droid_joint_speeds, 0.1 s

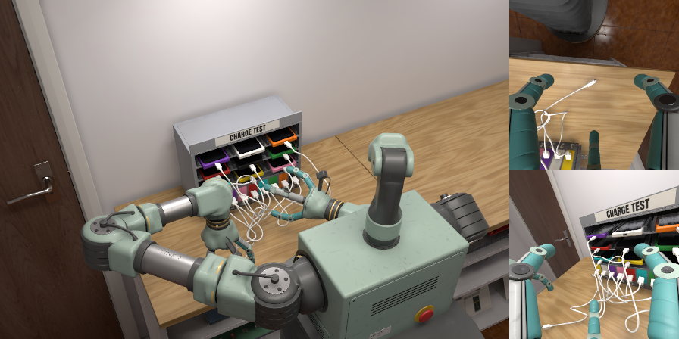R joints 29 31 -60 140 -2 -64 -153, 459 0 199, 82 57 -1, 39 -59 -71, 128, tips 0 -71 147, 63 37 147, -63 37 147. L joints 95 49 -102 131 116 -97 56, 376 205 103, 0 0 -100, -57 82 -1, 129, tips 0 72 147, 63 -37 147, -63 -36 147. Torso joints 393. Base. Camera -544 495 1253, 69 -30 -66, -42 -91 -3

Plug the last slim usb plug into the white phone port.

[0.00, 0.00, 0.00, 0.00, 0.00, 0.00, 0.00, 0.20, 0.000, 0.018, 0.001, -0.042, -0.024, 0.001, 0.042, -0.024, 0.001, -0.07, -0.01, -0.01, -0.01, -0.09, 0.03, 0.00, 0.20, 0.000, -0.020, 0.000, -0.042, 0.024, 0.001, 0.042, 0.024, 0.001, 0.000, 0.000, 0.000, 0.00]
